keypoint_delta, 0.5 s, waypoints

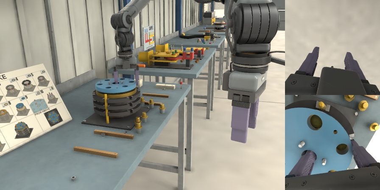R -87 357 1256, 0 100 0, 99 0 10, 85. L 198 249 509, 0 100 0, 55 0 83, 64. Base. Camera 523, -1 32 95, 100 3 0

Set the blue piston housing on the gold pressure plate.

R499500500491500499509500501 L500500500 B500500500
